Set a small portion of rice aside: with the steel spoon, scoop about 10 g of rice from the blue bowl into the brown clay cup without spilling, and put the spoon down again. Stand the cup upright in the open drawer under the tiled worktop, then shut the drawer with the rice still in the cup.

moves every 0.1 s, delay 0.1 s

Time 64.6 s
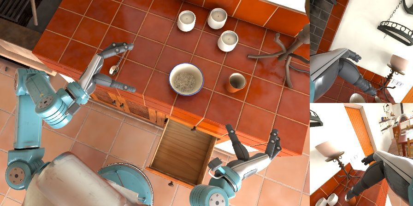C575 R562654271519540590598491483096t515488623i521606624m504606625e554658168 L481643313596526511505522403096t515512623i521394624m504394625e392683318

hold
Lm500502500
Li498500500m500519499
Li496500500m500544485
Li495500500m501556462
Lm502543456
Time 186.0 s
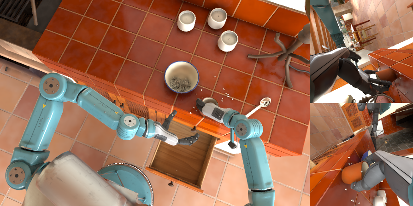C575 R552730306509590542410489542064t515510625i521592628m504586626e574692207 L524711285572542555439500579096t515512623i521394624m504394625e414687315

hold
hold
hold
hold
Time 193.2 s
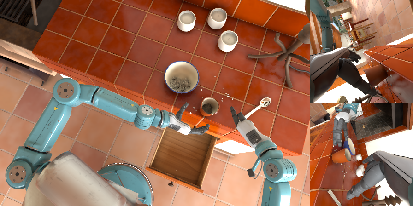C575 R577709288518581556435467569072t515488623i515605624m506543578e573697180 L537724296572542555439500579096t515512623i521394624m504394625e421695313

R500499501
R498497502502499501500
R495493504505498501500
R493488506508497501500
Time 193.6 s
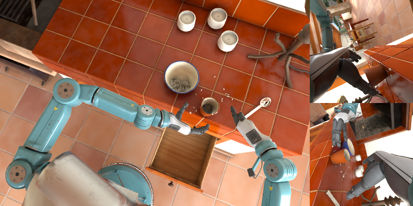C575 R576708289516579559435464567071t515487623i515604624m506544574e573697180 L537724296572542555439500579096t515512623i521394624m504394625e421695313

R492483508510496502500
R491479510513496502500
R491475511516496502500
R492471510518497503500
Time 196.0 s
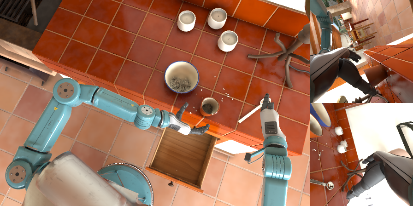C575 R598701294545575549474459587071t515487623i515604624m506544574e573697182 L537724296572542555439500579096t515512623i521394624m504394625e421695313

R491509493489487497500
R490507493491487497500e501503504 Le499500500
R491505494493488498500
R491504495495490499500
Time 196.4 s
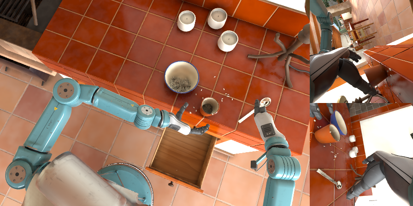C575 R594705291539580546456472585071t515487623i515604624m506544574e574698184 L537724296572542555439500579096t515512623i521394624m504394625e421695313

R493500496497491499500
R494500497498493499500
R496501499499496499500
R498501500499498500500
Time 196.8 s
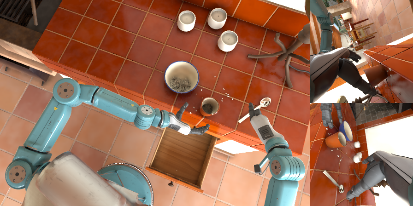C575 R591705290536580547447476581071t515487623i515604624m506544574e574698184 L537724296572542555439500579096t515512623i521394624m504394625e421695313

R500500500
hold
hold
hold
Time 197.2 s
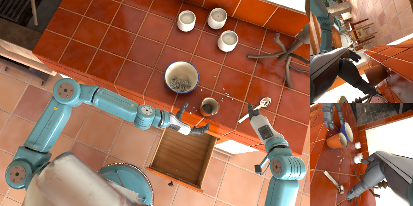C575 R591705289535581547446476581071t515487623i515604624m506544574e574698184 L537724296572542555439500579096t515512623i521394624m504394625e421695313

R500500500
hold
hold
hold
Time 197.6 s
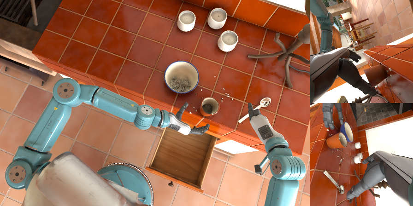C575 R591705290535581547446476581071t515487623i515604624m506544574e574698184 L537724296572542555439500579096t515512623i521394624m504394625e421695313

hold
hold
hold
hold
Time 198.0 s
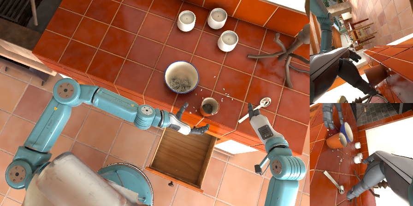C575 R591705289535581547446476581071t515487623i515604624m506544574e574698184 L537724296572542555439500579096t515512623i521394624m504394625e421695313

hold
hold
hold
hold
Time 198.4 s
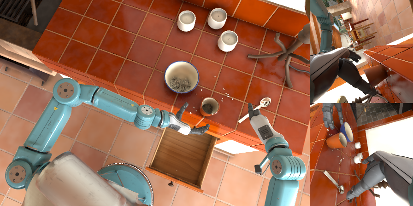C575 R591705289535581547446476581071t515487623i515604624m506544574e574698184 L537724296572542555439500579096t515512623i521394624m504394625e421695313

hold
hold
hold
hold
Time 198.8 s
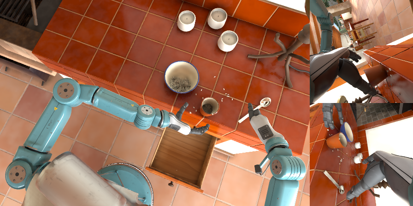C575 R591705289535581547446476581071t515487623i515604624m506544574e574698184 L537724296572542555439500579096t515512623i521394624m504394625e421695313

hold
hold
hold
hold
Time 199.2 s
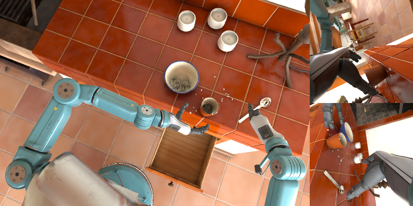C575 R591705289535581547446476581071t515487623i515604624m506544574e574698184 L537724296572542555439500579096t515512623i521394624m504394625e421695313

hold
hold
hold
hold
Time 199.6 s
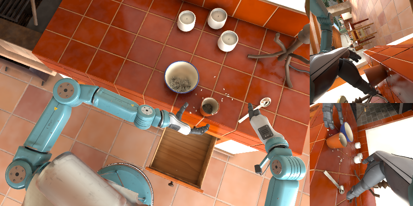C575 R591705289535581547446476581071t515487623i515604624m506544574e574698184 L537724296572542555439500579096t515512623i521394624m504394625e421695313

R500501500t500503501i500498501
R503504503499500500500t500511502i500493501 L503502502
R506508507497500500500t500516501i500488501 L507504505
R510514512495499500500t500514499i500488497 L510506508
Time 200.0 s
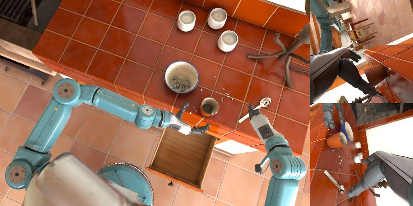C575 R592707291535582546446477581058t515497625i515596626m506544574e574698186 L539725297572542555439500579096t515512623i521394624m504394625e422696313

R513518515493499501500t500510495i500489493 L511507509
R517523519491499501500t500509489i500489485 L512507509
R519526523490499501500t501511484i501489485 L512507509
R520528524489498500500t501509486i501490489 L512507510e510504495
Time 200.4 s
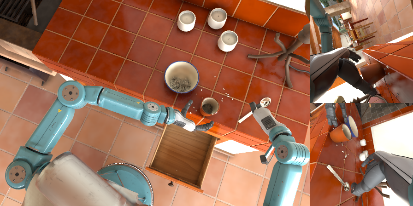C575 R598715297533587538445485582038t515510618i515581615m506544574e575698195 L543728300572542555439500579096t515512623i521394624m504394625e425696311

R520527523490498500500t501511492i501490496 L512506509e510507495
R518524520491499500500t501510497i501491499 L512506509e510508495
R515520517492500500500t500505499i500495500 L512507508e510506494
R510514512495500500500i500497500 L510506507e509504494
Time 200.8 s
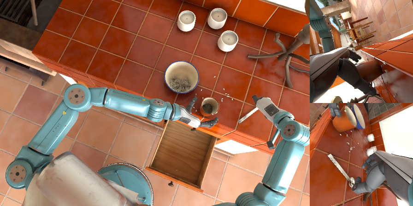C575 R606726305531592525443496582019t517522607i517570608m506544574e574698213 L549731304572542555439500579096t515512623i521394624m504394625e430698309

R506508508497500500500 L508504506e507502495
R504504504t500501500 L504503503e505500497
Rt501502500 Le502500499
Rt500502500i500497499
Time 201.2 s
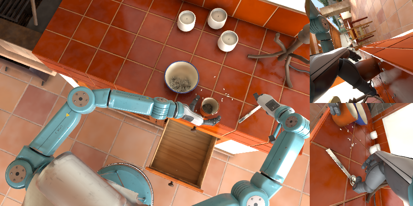C575 R609730309531593522443500582017t517524606i517568608m506544574e571697223 L551732306572542555439500579096t515512623i521394624m504394625e433698307

Rt500502500i500499500 Lt500492501i500507501m500503500
Ri500498499 L500500501t500490501i500509501m500505500
Ri500501500 Lt500490501i500508501m500505500
Lt500492500i500506500m500505500
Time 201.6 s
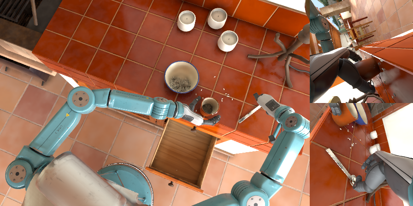C575 R609729308531593522443500582015t517526606i517567607m506544574e571697223 L551732306572542555439500579087t516503624i521403625m504398625e433698307

Lt500493500i500506500m500505500
Rt501501500 Lt499493500i500505500m500505500
Lt499493500i500505500m500505500
Lt500493500i500506500m500505500
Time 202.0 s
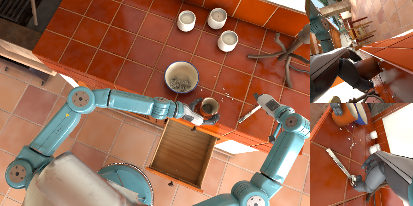C575 R609729308531593522443500582015t517526606i517568608m506544574e571697223 L551732306572542555439500579073t515495624i521409625m504404625e433698307

Lt500494500m500505500
Lt500495500i500501500m500505500
Lt500500501m500505500
Lm500505500
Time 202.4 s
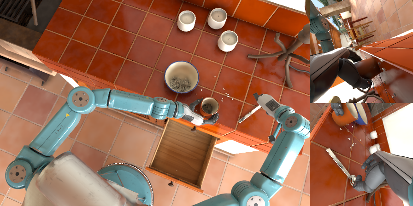C575 R609729308531593522443500582014t517526606i517568608m506544574e571697223 L551732306572542555439500579065t515490624i521411625m504410625e433698307

Lm500505500
Lt500496500i500503500m500501500
Lt501489499i500507500m500501500
Lt501483498i500510500m500503500
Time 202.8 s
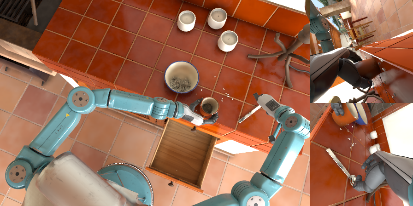C575 R609729308531593522443500582014t517526606i517568608m506544574e571697223 L551732306572542555439500579064t515491625i521413625m504412625e433698307

Lt501483498i499510500m500504500
Lt501484498i499511500m500506500
Lm500507499
Li500512499
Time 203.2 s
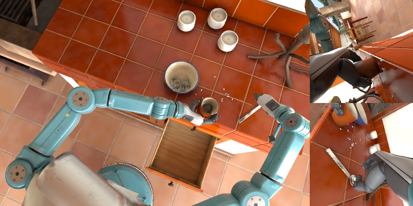C575 R609729308531593522443500582014t517526606i517568608m506544574e571697223 L551732306572542555439500579061t515489624i521413625m504412625e433698307

hold
R500502500
R500508500
R500515500
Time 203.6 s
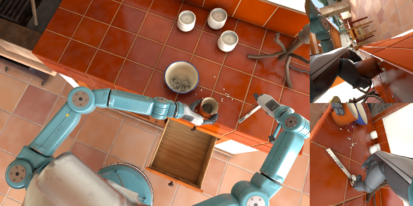C575 R609731308531593522443500582014t517527606i517568608m506544574e572698222 L551732306572542555439500579061t515489624i521414625m504413625e433698307

R500520500
R499522500
R500518500
R500513500
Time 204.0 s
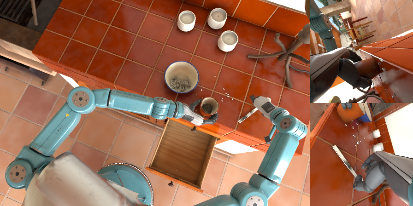C575 R609739308531593522443500582014t517527606i517568608m506544574e572702221 L551732306572542555439500579061t515489624i521414625m504413625e433698307

R500511500
R500511500
R500511500499499500500 Lt500483498i499510500m500505500
R500509500
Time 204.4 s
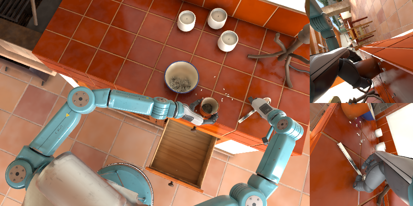C575 R609744308531593521443500582014t517527606i517568608m506544574e572704221 L551732306572542555439500579061t515489624i521414625m504413625e433698307

R499505500500500500500
Ri500500501
R500504500
Rt500499500
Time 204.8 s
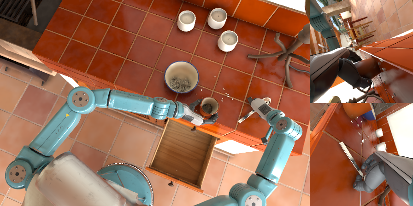C575 R608744309531593522443499582014t517527606i517567607m506544574e572704221 L551732306572542555439500579061t515489624i521414625m504412625e433698307

Rt500502500i500498501
Rt500505500i500496501
hold
Ri500496500
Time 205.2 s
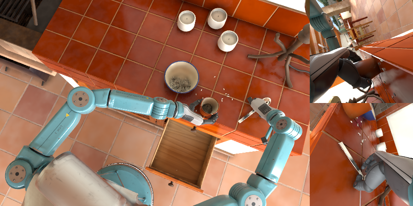C575 R608744309530593522443499582009t517530606i518565607m506544574e572705221 L551732306572542555439500579061t515489624i521414625m504412625e433698307

Ri500495500
Rt500501500
Rt500502500i500496501
Rt500502500i500496501
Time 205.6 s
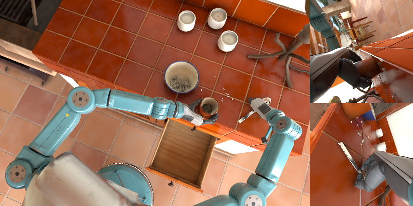C575 R608744309530593522443499582005t517532606i518561607m506544574e572705221 L551732306572542555439500579061t515489624i521414625m504412625e433698307

Rt500503500i500496501
Ri500496500
Rt500503500i500496500
Ri500496501
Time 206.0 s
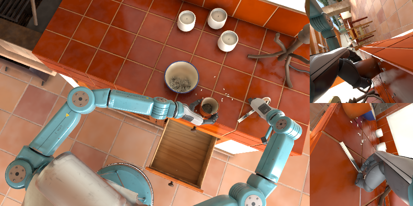C575 R608744309530593522443499582001t517535606i518558607m506544574e572705221 L551732306572542555439500579061t515489624i521414625m504412625e433698307

Rt501498500i500500501
Rt501501499i501498499m500500499
Rt501504497i501496497m500500497
Rt500503499i500497499
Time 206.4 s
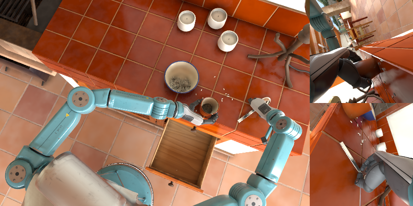C575 R608744309530593522443499582001t518535606i519558607m506544573e572704221 L551732306572542555439500579061t515489624i521414625m504412625e433698307

Rm500500497
Rt501503499i501496499m500500497
Rt501504498i501495498m500500497
Rt501505498m500500497
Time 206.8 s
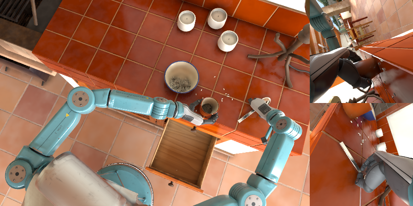C575 R608744309530593522443499582001t518535606i519558607m506544569e572705221 L551732306572542555439500579061t515489624i521414625m504412625e433698307

hold
Rt501506498i501494498m501500497 L500499500
R501500499 L500494500e499499501
R501497499t501506497m500500497 L500489499e499497501
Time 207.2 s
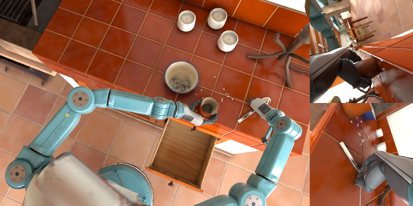C575 R608744309530593522443500582001t518535606i519558607m507544566e572704221 L551731306572542555439500579061t515489624i521414625m504412625e432698307

R500494500 L497488497e495499503
R498492501500499500500t500505498i500495498m500501498 L493489493e493503505
R494494505500496500500t500503499i500497499 L485494487e487510508
R491497509500493500500m500501500 L479498483e483515510
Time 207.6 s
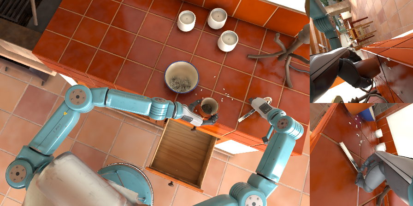C575 R608742309530593522442500581001t518535606i518558608m506544564e572704222 L549727304572542555439500579061t515489624i521414625m504412625e431698308

R486498514500491500500t500503498m500500501 L475500479500500500500e481517510
R482499517500489500500t500504498 L473501477e482517509
R481500519500487500500i500498499 L473501477
R481501518500487500500t500502499i500497499 L475503479t499484498i500511500
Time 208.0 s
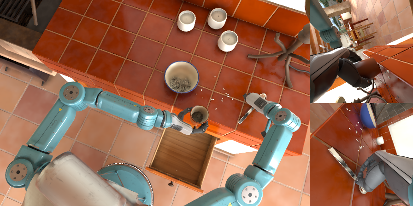C575 R601741316526593527429500570000t518538605i519555607m507545564e568703232 L536727294572542555439500579061t515489624i521414625m504412625e421707313

R481500518500488500500t500502501i500497501m500499510 L482512485
R484500516500489500500t500502502i500497502 L490523492
R489503511500492499500t500502502i500498501 L497531498
R493505506500496499500t500504501 L500535502
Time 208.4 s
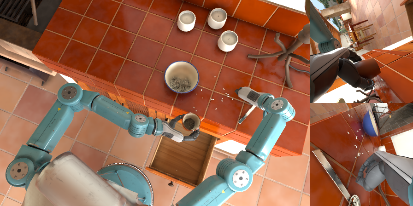C575 R594742323522593531418500558000t518540607i519552608m507543573e561701243 L531736290572542555439500579061t514489624i521414625m504412625e418716313

R498505502t500501499i500497498 L501528501
Rt500502498m500500498 L500513501
Ri501496498m500500497
Rm500500497
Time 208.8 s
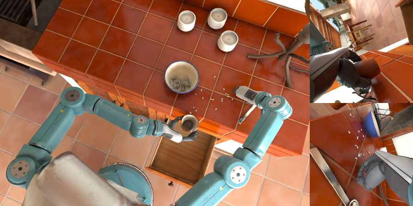C575 R593743324522593531418500557000t517540606i519552608m507544572e560701244 L531743291572542555439500579061t514489624i521414625m504412625e417721312

R500498500t500501499i500498499 L500502500
R500492500t500496502i499504500m499500500 L500506500
R501487499t500491501i498512500m500500502 L500511500
R505487495500502500500t500489500i498516500 L500515500
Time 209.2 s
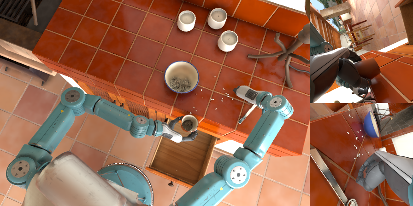C575 R593741324522593531418500557000t517538607i519553608m506544571e560701244 L531745291572542555439500579061t514489624i521414625m504412625e417722312

R510491490500504500500t500489501m500500502 L500518501t501483498
R517495484500507500500m500500502 L500520500
R520499481500508500500t500497500 L500520500
R520500480500508500500 L500519501
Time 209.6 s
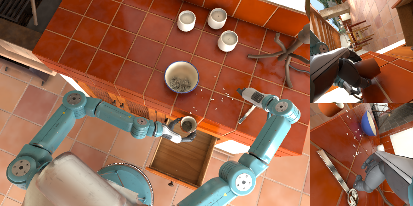C575 R600738318525593529423501564014t517526608i517568608m506543574e565700236 L531754291572542555439500579061t514489624i521414625m504412625e416729310

R518501482500507501500 L500517501
R513503487500506501500 L500513500
R508506492500504500500 L500509500
R504508496 L500504500
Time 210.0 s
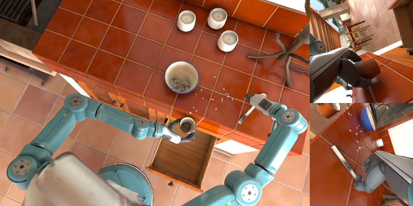C575 R605739312526593526429500571014t517527607i517568608m507543574e569702230 L532760291572542555439500579061t514489624i521414625m504412625e416733308

R502509499
R500509500
R499510500
R500510500
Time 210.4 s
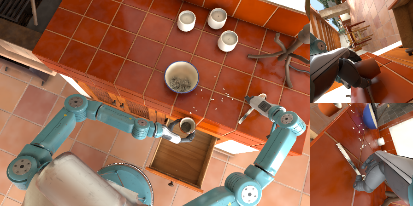C575 R606742311527593526429500571014t517527607i517568608m507543574e569703229 L532760291572542555439500579061t514489624i521414625m504412625e416733308

R500508500 Lt502483498
hold
hold
hold
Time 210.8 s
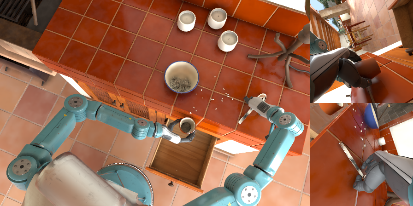C575 R606744311527593527429500571014t517527607i517567607m507543574e569705229 L531760291572542555439500579061t516489624i521414625m504412625e416733308

Rt501505500i501496501
hold
Ri500495501
Ri500495500
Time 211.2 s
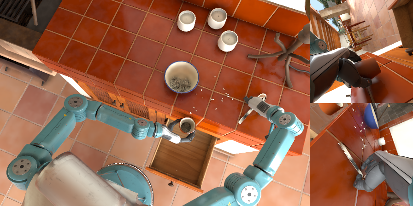C575 R605744311526593527429500571009t518530607i518565608m507543574e569705229 L531760291572542555439500579061t516489624i521414625m504412625e416733308

Rt500501500i501495500
Rt500501500i501495500
Rt500502500i501496501
Rt500503500i500496501
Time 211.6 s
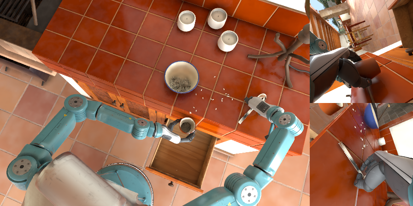C575 R605744311526593527429500571004t518533606i519559607m507543574e569705229 L531760291572542555439500579061t516489624i521414625m504412625e416733308

Rt500503500i500496501
Rt500503500i500495500
Rt500500499i500499499
Rt500502498i500498498m500500498
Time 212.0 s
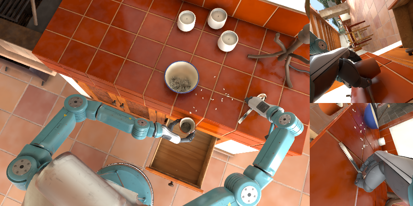C575 R605744311526593527429500571001t518534607i518557608m507543574e569705229 L531760291572542555439500579061t516489624i521414625m504412625e416733308

Ri501497498m500500497 Lt500483498
Rt500503499m500500497
Rm500500497
Rm500500497
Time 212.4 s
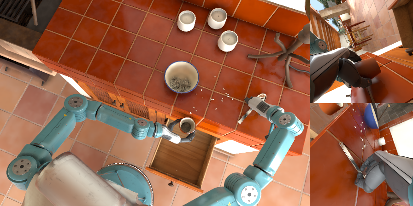C575 R605744311526593527429500571001t518534606i519557607m507544571e569705229 L531760291572542555439500579061t516489624i521414625m504412625e416733308

hold
R500503500m500500497
R497503502500498500500
R492503506500497500500m500500497
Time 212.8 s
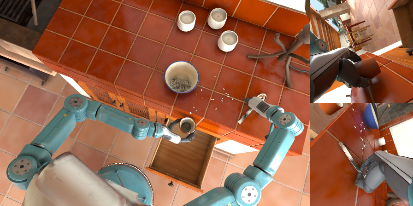C575 R605744312526593527429500570001t518534606i519557607m507544567e569705229 L532760291572542555439500579061t516489624i521414625m504412625e416733308

R488503509499496500500
R486503511499495500500
R486503511500494500500m500501498
R485503511500494500500
